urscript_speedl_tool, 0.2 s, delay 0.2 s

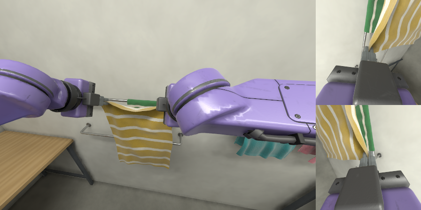R 30 177 299, -14 51 85, 8 -85 52, 6. L -195 176 330, 13 53 84, -8 85 -52, 2. Base. Head 0 30. Camera 1573, 0 50 87, 100 0 0

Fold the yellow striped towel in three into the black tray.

speedl(in_tool([0.000, 0.000, 0.000, 0.00, 0.00, 0.00]), a=5) # right
rq_move(255) # right
speedl(in_tool([0.000, 0.000, 0.000, 0.00, 0.00, 0.00]), a=5) # left
rq_move(243) # left
set_base([0.000, 0.000, 0.00])
set_head([0.00, 0.00])
